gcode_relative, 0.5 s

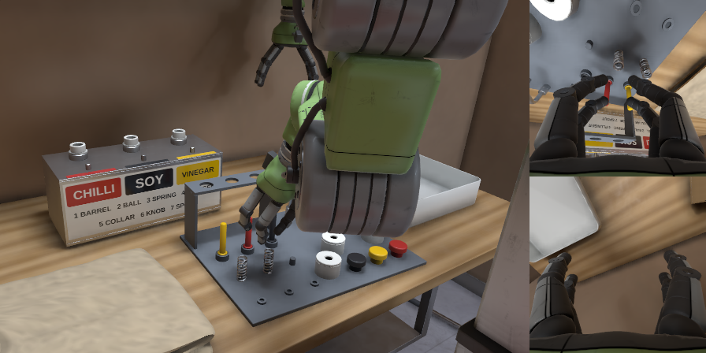R 717 -233 257, 0 0 -100, 39 92 0, 126, tips 18 -74 147, 18 74 147, -18 74 147, -18 -74 147. L 337 94 95, 34 9 -94, -26 97 0, 27, tips 18 22 147, 18 -22 147, -18 -22 146, -18 22 146. Base. Camera -247 537 501, 74 -55 -39, -57 -82 6

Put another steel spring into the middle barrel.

T2 G91 G1 X-0.1 Y-0.6 Z-13.9 A0.0 B0.0 C0.0 S26.3
T2 M100 (thumb) 0.0 -1.5 0.0
T2 M100 (index) 0.0 2.2 -0.2
T2 M100 (ring) 0.0 -1.1 0.0
